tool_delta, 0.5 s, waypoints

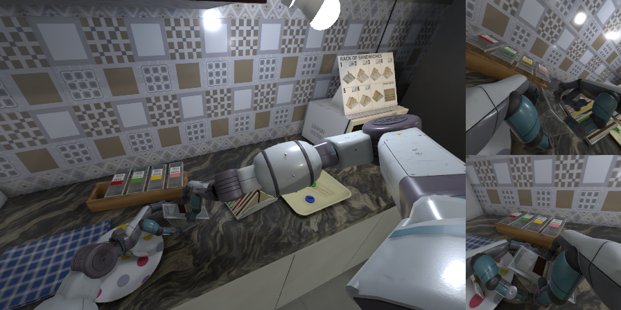R -176 565 452, -48 85 -21, -39 1 92, 26, tips 23 26 134, 25 89 135, 9 55 79. L -214 587 435, 83 44 34, 38 0 -92, 83, tips 22 -7 153, 30 -110 155, 6 -110 155. Base. Head -34 35. Camera 651, 0 57 82, 100 0 0

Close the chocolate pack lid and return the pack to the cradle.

R503500493500500500485t502522493i503480492m500500500 L505501396500501500500t500500500i500500500m500500500 B500500500
